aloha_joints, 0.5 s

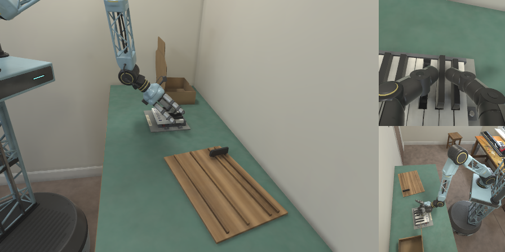R joints -28 49 16 121 28 -44 62, 646 437 78, 70 31 -65, 48 -87 10, 8, tips 0 -17 176, 30 121 160, 0 15 179, -30 125 156. Torso joints 579. Base. Camera 879 -593 555, -12 87 -47, 98 18 10
[-0.490, 0.859, 0.277, 2.118, 0.487, -0.769, 1.077, 0.05, 0.000, -0.017, 0.176, 0.030, 0.121, 0.160, 0.000, 0.015, 0.179, -0.030, 0.125, 0.156, 0.579, 0.000, 0.000, 0.000]

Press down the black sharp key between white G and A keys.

[-0.490, 0.859, 0.277, 2.118, 0.487, -0.769, 1.077, 0.00, 0.000, -0.001, 0.171, 0.030, 0.122, 0.159, 0.000, -0.007, 0.171, -0.030, 0.122, 0.160, 0.578, 0.000, 0.000, 0.000]
